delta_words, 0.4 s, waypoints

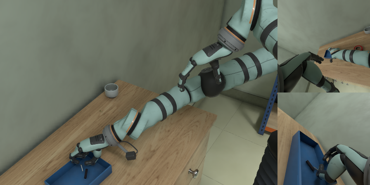R -173 691 582, -43 90 -10, -88 -44 -20, 6, tips 15 26 90, 15 52 92, 6 36 59. L 152 418 609, 0 100 0, 98 0 22, 81, tips 13 10 103, 18 -89 104, 3 -90 105. Camera 719, 0 59 81, 100 0 0

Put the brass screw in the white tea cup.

R up 9 away 4 tipright 1 open 2t500500500i499502500m500500503 L right 0 tipaway 0
